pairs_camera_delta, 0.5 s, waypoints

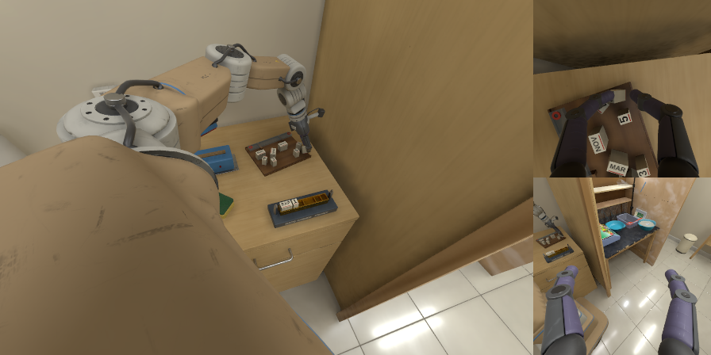R 374 317 -77, 39 -33 86, 90 33 -28, 126, tips 0 -74 146, 0 74 147. L 152 -121 807, 33 55 76, 21 75 -63, 22, tips 0 19 146, 0 -19 147. Base. Head 58 50. Camera 591, 0 -64 -76

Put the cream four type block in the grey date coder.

R: position x=+0 y=+0 z=+0 | L: position x=-2 y=-8 z=-10 rotation rx=+0.0 ry=+0.1 rz=+0.2 grip=-1 thumb thumb_x=+0 thumb_y=+1 thumb_z=+0 index index_x=+0 index_y=+0 index_z=+0 | base forward=+0 left=+0 turn_left=+0.0 | head pan=-0.1 tilt=+0.0
